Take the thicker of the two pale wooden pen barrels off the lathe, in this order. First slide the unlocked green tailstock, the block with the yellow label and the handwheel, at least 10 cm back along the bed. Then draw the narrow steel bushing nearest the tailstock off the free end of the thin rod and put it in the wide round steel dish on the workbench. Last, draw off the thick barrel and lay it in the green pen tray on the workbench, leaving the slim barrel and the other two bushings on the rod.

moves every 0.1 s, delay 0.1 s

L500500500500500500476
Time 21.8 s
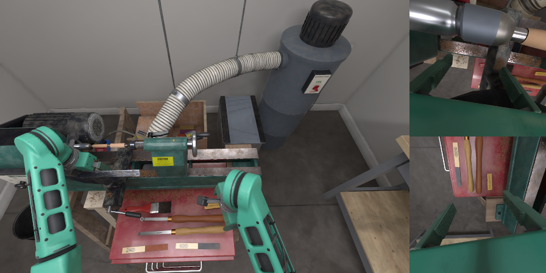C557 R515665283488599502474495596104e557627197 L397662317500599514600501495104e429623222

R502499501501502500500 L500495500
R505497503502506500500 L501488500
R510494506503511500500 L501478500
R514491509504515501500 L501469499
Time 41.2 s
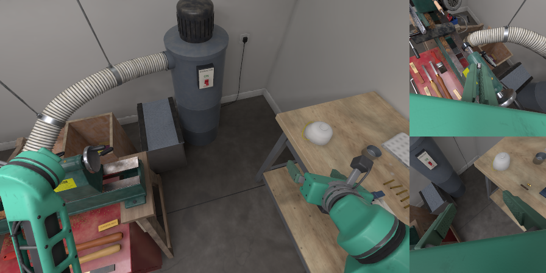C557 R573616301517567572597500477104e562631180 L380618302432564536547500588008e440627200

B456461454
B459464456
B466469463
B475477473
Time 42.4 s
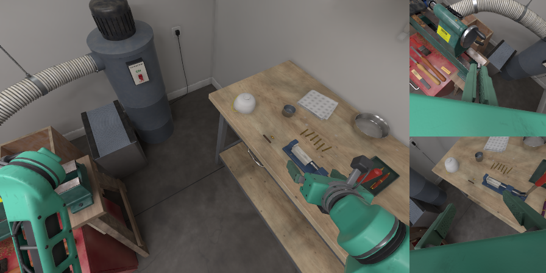C557 R573616301517567572597500478104e562631180 L380618302432564536547500588008e440627200

B518498453
B521498447
B523498442
B525498436
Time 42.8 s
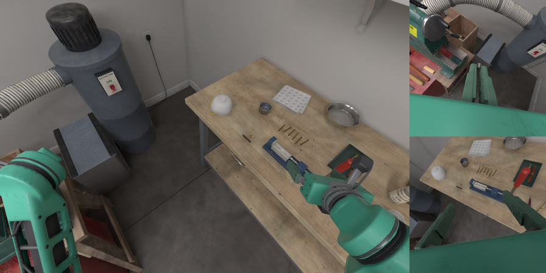C557 R573616301517567572597500478104e561631180 L380618302432564535547500588008e440627203

B527497431
B528497427
B530497423
B531497421
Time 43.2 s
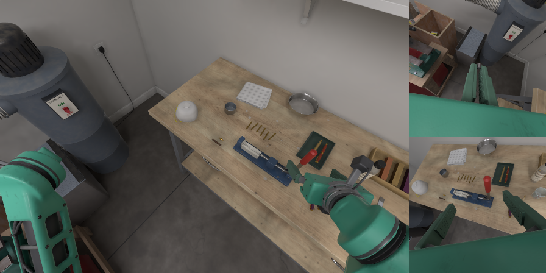C557 R573616301517567572597500478104e561631180 L380618302432564535547500589008e440627204

B531497420
B532497418
B533496416
B533496417
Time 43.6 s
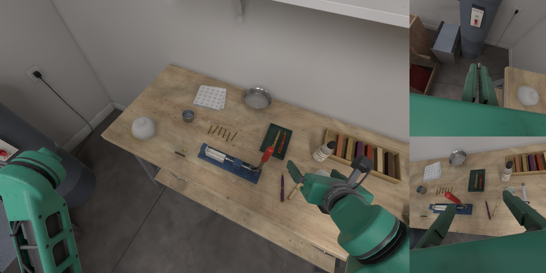C557 R573616301516567572597500478104e562631180 L380618302432564535547501589008e441627204

B533497416
B532497418
B532497419
B531497420
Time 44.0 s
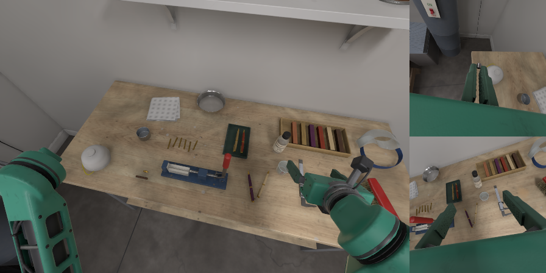C557 R573616301516567572597500478104e562631180 L380618302432564535546501589008e440627204

B529497424
B528497428
B527497431
B525498435
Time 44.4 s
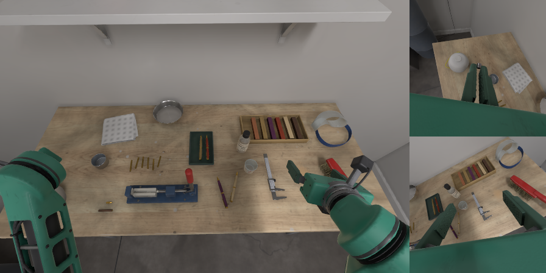C557 R573616301516567572597500478104e562631180 L380618302432564535547501589008e440627203

L500500499500501500500 B523498441
B521499448
B519499453
B516499460
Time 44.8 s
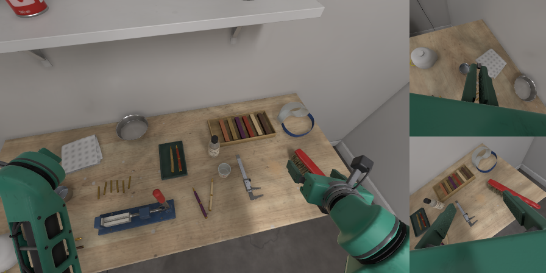C557 R573616301516567572597500478104e561631180 L380618302432564536547501588008e440627202

B513499466
B510499473
B507500481
B505500487
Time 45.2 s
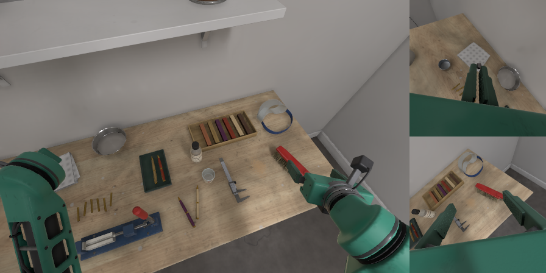C557 R573616301517567572597500478104e561631180 L380618302432564536547501588008e440627200

hold
hold
hold
hold
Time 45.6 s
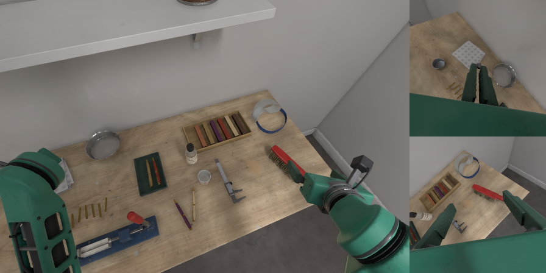C557 R573616301517567572597500478104e562631180 L380618302432564536547501588008e440627200

hold
L501504507500502500500
L502509515500504499500
L503515524499507499500
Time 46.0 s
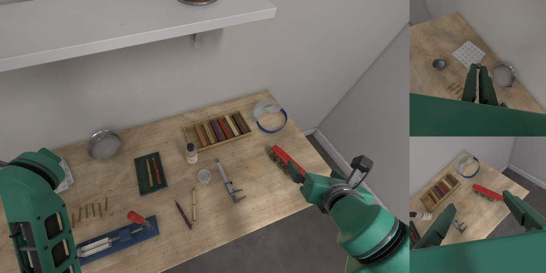C557 R573616301517567572597500477104e562631180 L381619303433564537549501587008e440627201

L504520531499510499500
L505525539499513499500
L506527544499514498500
L506529546499514498500
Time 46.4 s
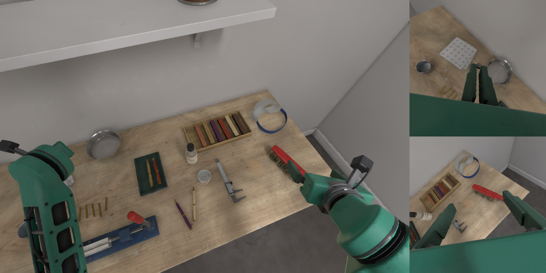C557 R573616301517567572597500477104e562631180 L382629318441567545562502579008e438626207

L507530545499515498500
L507533543499516498500
L507534542500515498500
L506537539500512498500
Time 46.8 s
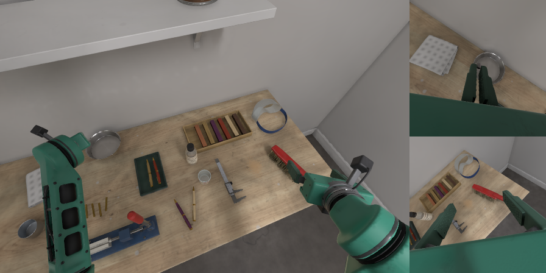C557 R573616301517567572597500477104e562631180 L385642337453569555577501564008e436624215

L505537535500509499500
L504535528500507499500
L504531522500505499500
L502522515500503499500
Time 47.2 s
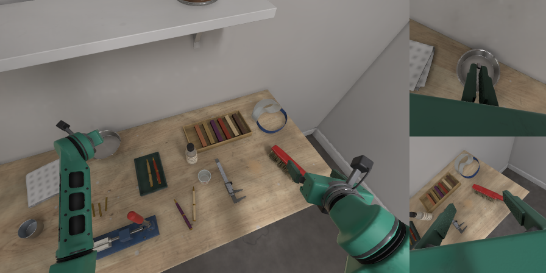C557 R573616301517567572597500477104e562631180 L387657351462571559584500554008e434622222

L501516510500502500500
L500508504
L501504500500501500500
hold
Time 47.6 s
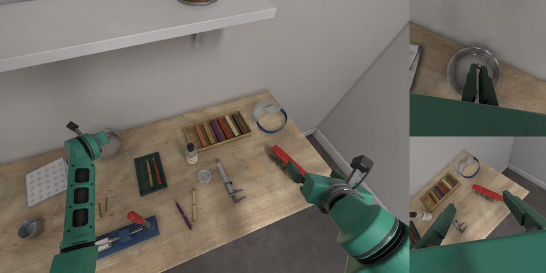C557 R573616301517567572597500477104e562631180 L387663354463571560585500552008e433621224

hold
L500507501
L501516501
L501525501
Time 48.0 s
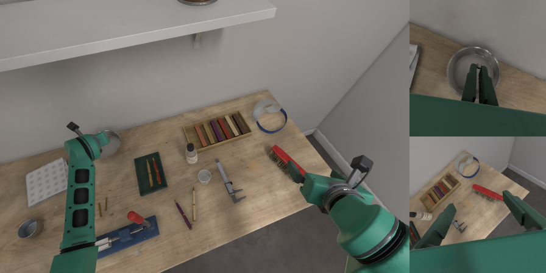C557 R573616301517567572597500477104e562631180 L387665354464571560586500551008e433621224

L501529501501500500500
L501527500
L501522499
L500516500
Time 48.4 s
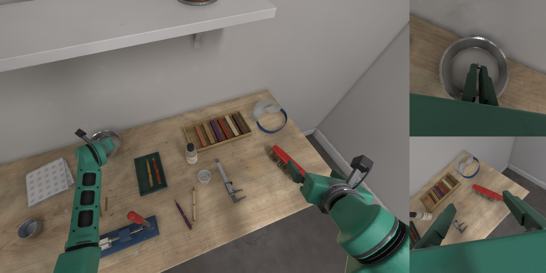C557 R573616301517567572597500477104e562631180 L388677354464570561586500552008e433622225

L500512500
L500507500
hold
hold
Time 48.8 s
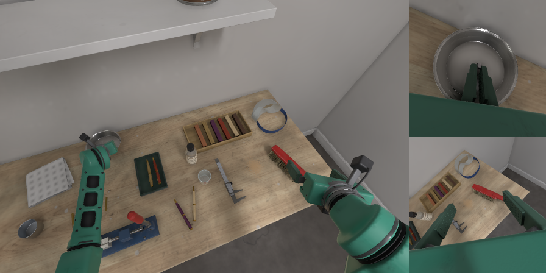C557 R573616301517567572597500477104e562631180 L388681355464570561586500551008e433621225

hold
L500500500500500500515
hold
hold
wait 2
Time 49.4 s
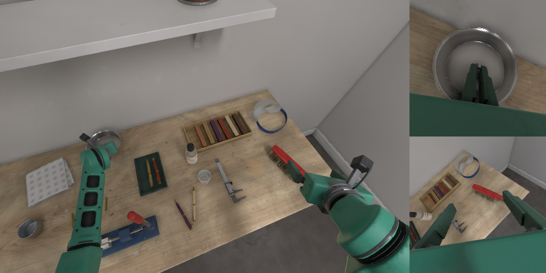C557 R573616301517567572597500477104e562631180 L388681355464570561586500551013e433621225

hold
L500499500
L500493500
L500486500
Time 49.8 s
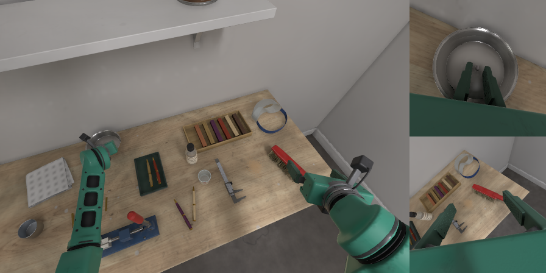C557 R573616301517567572597500477104e562631180 L388680355464570561586500551023e433621225

L500479500
L500474498
L499464495500499500500
L498459491500498500500
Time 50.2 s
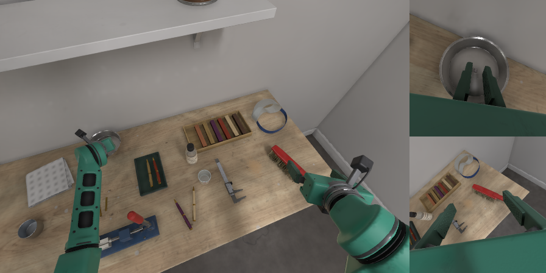C557 R573616301517567572597500477104e562631180 L388670354463570561586500552023e434622223

L497455485500496500500
L497454478500495500500
L496457472500494500500
L495462467500492501500
